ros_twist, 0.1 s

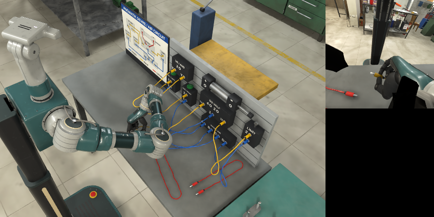R 384 -75 75, -18 -39 -90, -91 42 -1, 0, tips 18 35 106, 19 56 108, 7 45 62, -10 43 55, -22 42 51. Base. Camera -76 -871 1277, 41 53 -74, 79 -61 0

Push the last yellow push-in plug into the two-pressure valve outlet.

twist: {linear: {x: 0.072, y: 0.021, z: 0.071}, angular: {x: -0.05, y: 0.03, z: 1.20}}
gripper: {position: 0.000}
thumb: {thumb_x: 0.006, thumb_y: 0.015, thumb_z: -0.007}
index: {index_x: 0.005, index_y: -0.010, index_z: -0.009}
middle: {middle_x: 0.000, middle_y: 0.000, middle_z: 0.000}
ring: {ring_x: 0.000, ring_y: 0.000, ring_z: 0.000}
little: {little_x: 0.000, little_y: 0.000, little_z: 0.000}
cmd_vel: {linear: {x: 0.000, y: 0.000}, angular: {z: 0.00}}
